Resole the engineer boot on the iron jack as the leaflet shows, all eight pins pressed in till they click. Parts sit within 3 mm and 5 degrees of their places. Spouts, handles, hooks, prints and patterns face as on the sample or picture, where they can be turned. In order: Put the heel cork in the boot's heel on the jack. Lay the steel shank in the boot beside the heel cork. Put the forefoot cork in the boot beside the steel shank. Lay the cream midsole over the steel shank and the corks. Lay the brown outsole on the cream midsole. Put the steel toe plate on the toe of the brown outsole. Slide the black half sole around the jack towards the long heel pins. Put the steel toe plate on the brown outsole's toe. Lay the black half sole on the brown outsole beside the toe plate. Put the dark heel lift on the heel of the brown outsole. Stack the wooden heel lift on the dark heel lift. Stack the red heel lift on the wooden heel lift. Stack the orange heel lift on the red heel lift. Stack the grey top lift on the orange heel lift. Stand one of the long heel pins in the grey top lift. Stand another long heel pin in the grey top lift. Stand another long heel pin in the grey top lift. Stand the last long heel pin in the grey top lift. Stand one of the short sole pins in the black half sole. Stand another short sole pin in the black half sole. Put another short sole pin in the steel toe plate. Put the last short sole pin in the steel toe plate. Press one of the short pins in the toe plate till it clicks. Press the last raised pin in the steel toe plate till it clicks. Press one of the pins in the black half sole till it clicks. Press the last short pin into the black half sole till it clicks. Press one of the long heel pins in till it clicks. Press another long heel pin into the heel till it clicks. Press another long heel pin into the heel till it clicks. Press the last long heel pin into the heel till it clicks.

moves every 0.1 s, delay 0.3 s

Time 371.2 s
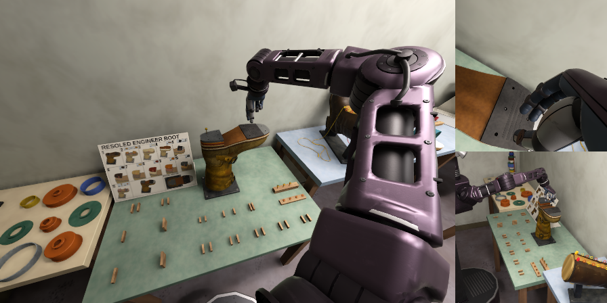C541 R519570375506598482501518598018t513524604i520555606m505555605r492533556l482533550e561519308

R536504501501499500500
R546506502502498501500
R551511502503497501500
R551517502504497501500
R547525501504496501500
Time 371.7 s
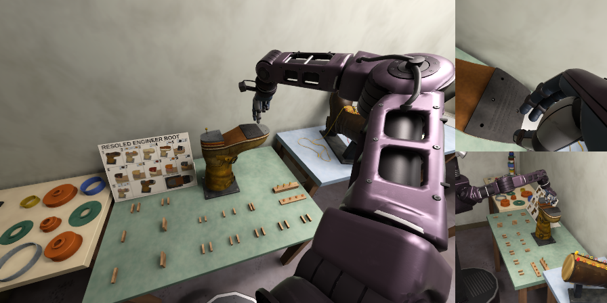C541 R528571375506598482501518598018t513524604i520555606m505555605r492533556l482533550e567522306

R542532499504496502500
R535539496504495502500
R530544493505495502500
R526547491505495501500
R523548490505495501500
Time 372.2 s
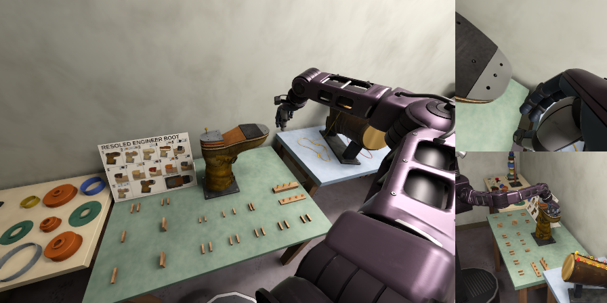C541 R553582377504599489494512599018t513524604i520555606m505555605r492533556l482533550e584537298

R521548490505495501500e511547480
R520549489504496501500
R520550488504496501500
R519550488504496501500
R517551489504496501500
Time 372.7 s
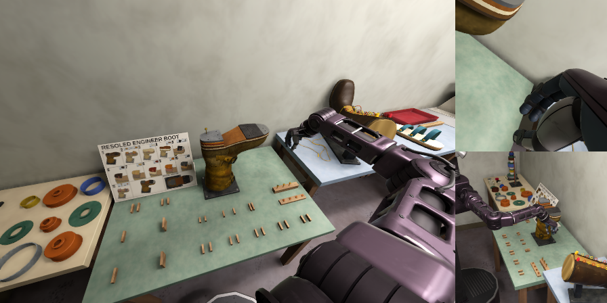C541 R566606373501600498485503599018t513524604i520555606m505555605r492533556l482533550e593563288

R516550490504496501500
R513549492503497501500
R509546494502498500500
R504536497502499500500
R501526498501499500500
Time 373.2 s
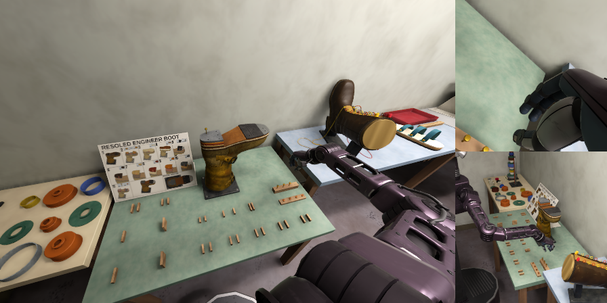C541 R576633368499600504477495597018t513524604i520555606m505555605r492533556l482533550e594580278

R499513499
hold
hold
hold
R497509499
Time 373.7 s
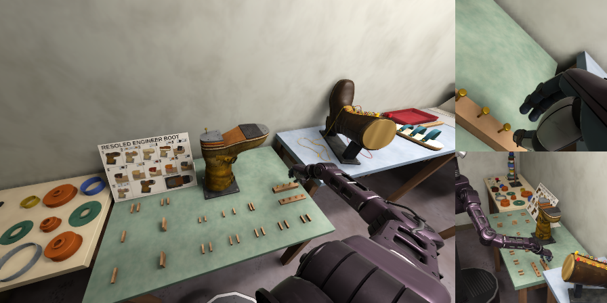C541 R579649366498600507475493597018t513524604i520555606m505555605r492533556l483533550e591589277

R495519499
R495520499
R497515500
R498508499
hold
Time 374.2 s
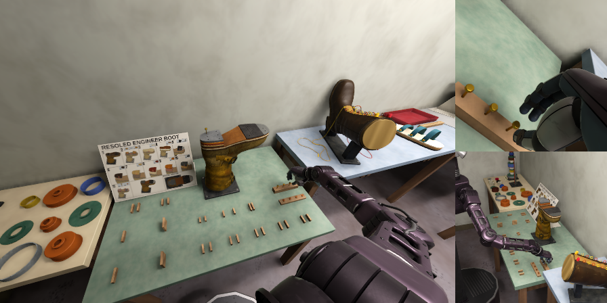C541 R578655366498600507475493597018t513524604i520555606m505555605r492533556l482533550e589591278

R499500499
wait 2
Rt500505500i500493500m500495500
hold
Rt500505500i499493499m500495500
Rt500502500i499497499m500499500
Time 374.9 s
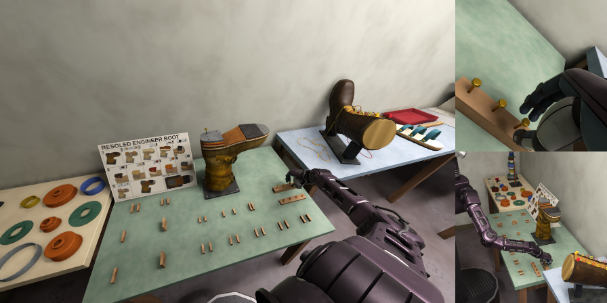C541 R578658366498600507475493597018t513524604i520555606m505555605r492533556l482533550e587594278

Rt500505499i499496499m500497499r500500499
Rt500502500i500499500m500497500
Rt500504499i500498500m500498499
Rt501507498i499497499m500497499r500500498l500500498
Rt501505498i499498499m500498499r500500497
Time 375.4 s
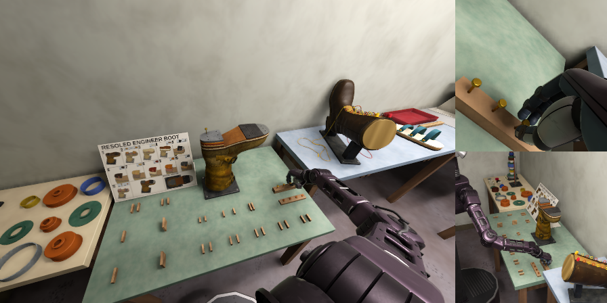C541 R578658366498600507475493597006t513530604i520547605m505549605r492533556l483533550e587594278

Rt500506498i500497499m500497499l500500498
Ri500497499m500496499r500500498l500500498
Rr500500498
Rl500500498
R499498499
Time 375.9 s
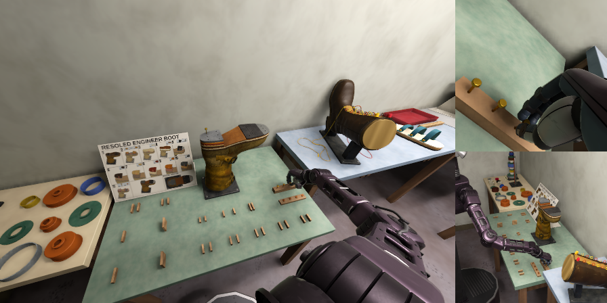C541 R578658366498600507475493597003t513532604i519546605m505548605r492533553l482533548e587594278

R499491499
R499482499t501505499r499501499l500501499e509486500
R497475499
R493471498t501504499
R485464496t500504499i499499500m499497499r500501500
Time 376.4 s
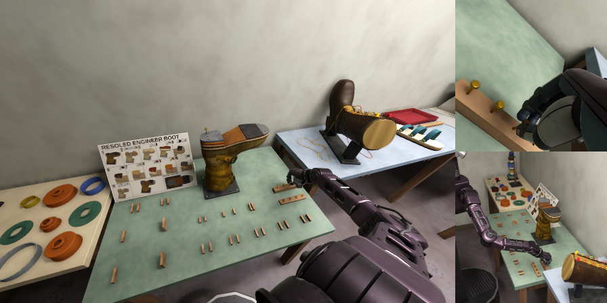C541 R578655366498600507475493597002t513532604i520545605m506548606r492533551l482533545e588593278

R477459493m499498499l500500501
R471455490
R468453489t500503499r500500501
R468453489t500502499i500499499m500499499l501500501
R467453488499500501500t499501499r500500502l501499502
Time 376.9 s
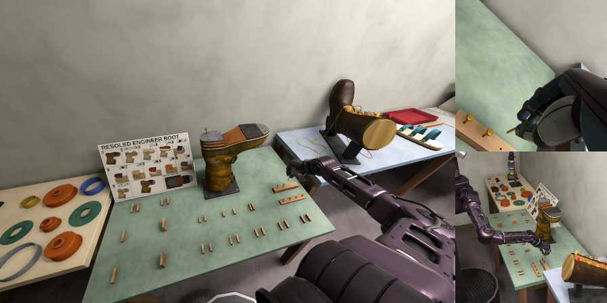C541 R571638364498600507475493597003t513531604i519546605m505547606r492535550l482534545e594583276

R466454488
R465455488t500506499i500498500m500497499
R464455489t501509497i500497499m500496498r500500498l500501499
R462456490i499496499l500500498
R460458492t500507498m500495498l500500498
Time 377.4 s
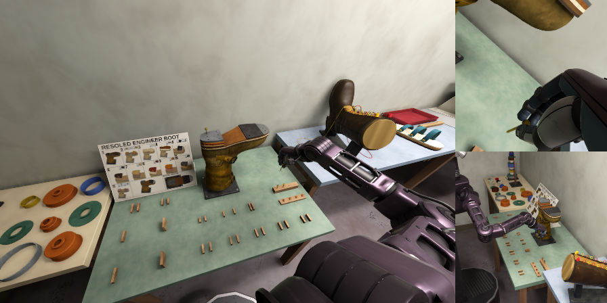C541 R554614358498600507475493597004t512530604i520545605m505548605r492535552l482533547e596578275

R459459494r500500498l500500498
R457461496r500500498
R455463500l500501498
R453466505t500506498i500498499m500497498r500501499
R452469510t500504499m500497499l500501500e466439527
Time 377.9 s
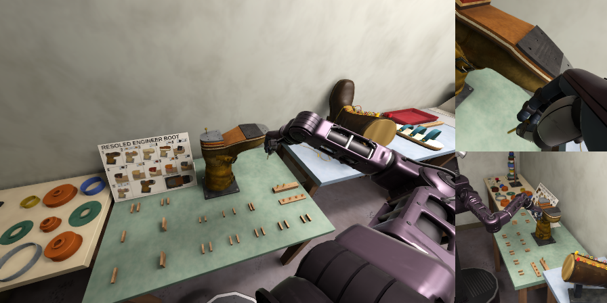C541 R534592354498600506475493597001t513532604i519544605m505547605r492535549l482533545e594564286

R451474516500500500500t500503499i500499500m500498499r500501501
R450479521r500500502l501500502
R451485527501500500500t499502499l501499502
R453489531i500499499r500499502
R457494533t499502499m500498499r500499502l500499502
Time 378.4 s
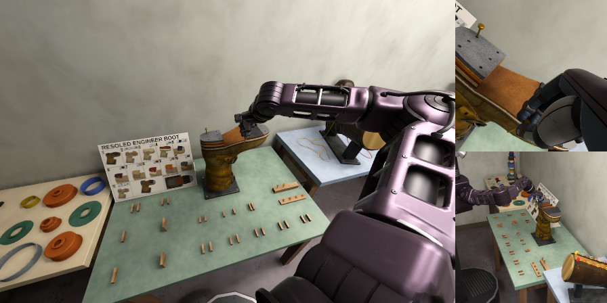C541 R510576360498600506476494597002t513531604i520545605m505548605r492535549l482535544e579532301

R462497533t500503499
R473502527t501506499i499499500m500497499
R484504518t501508497i499497499m500496498r500501499l500501499
R494503508t501508497r500500498l501501498
Rt500505498
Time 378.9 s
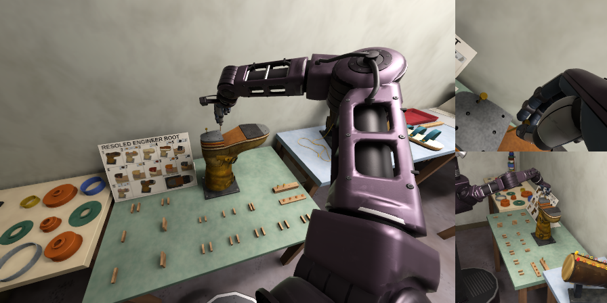C541 R488573376498600506476494597003t512531604i520545605m505547605r492534552l482533547e553520312

Rt500503499i500498499r500500498l500500499
Rt500504499
Rt500505499m500497499
R500503499502500499500i499499500
R500508497505500498500e502504501
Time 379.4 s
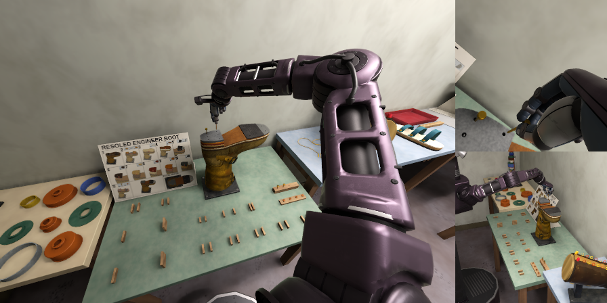C541 R485574379498600506476493597001t513531604i520544605m505547605r492535550l482534545e547521314

R499509496505500498500
R499505497503500499500
Rt499503499r500500501
hold
Rl500500501
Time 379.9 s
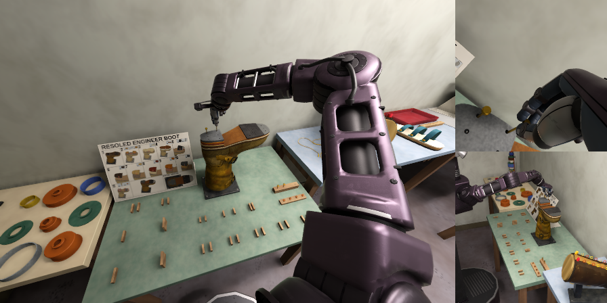C541 R485576379500599512475489596002t513532604i520545605m505548605r492535549l482534545e547521315

Rm500497499
R500501498t500503499i500499500r500500501
R500504498
R500509498
R500512499m500498499l501500501
